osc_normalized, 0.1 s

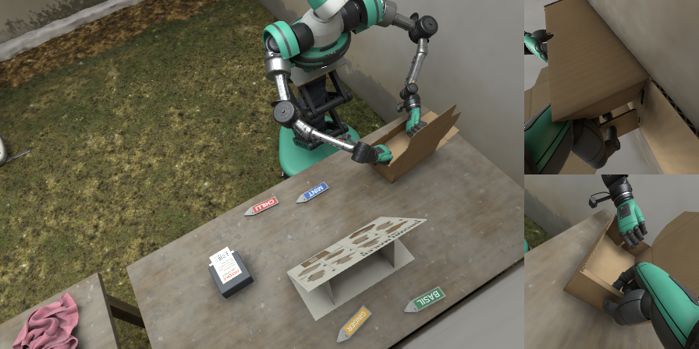R 595 -85 835, 2 7 -100, -10 99 7, 0, tips 17 42 123, 16 62 123, 7 45 58, -10 43 56, -22 42 51. L 611 159 829, 89 29 -37, -29 96 5, 0, tips 17 -37 106, 19 -51 108, 6 -45 63, -10 -43 56, -22 -42 51. Base. Camera 1143 -727 2049, -52 15 -84, 46 88 -13

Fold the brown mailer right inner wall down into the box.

[0.000, 0.003, 0.002, 0.006, 0.002, 0.000, 1.00, 0.000, -0.009, 0.004, 0.000, 0.000, 0.000, 0.001, 0.000, -0.011, 0.000, 0.000, 0.000, 0.000, 0.000, 0.000, 0.000, 0.000, 0.000, 0.000, 0.000, 0.000, 1.00, 0.000, 0.000, 0.000, 0.000, 0.000, 0.000, 0.000, 0.000, 0.000, 0.000, 0.000, 0.000, 0.000, 0.000, 0.000, 0.000, 0.000, 0.000]
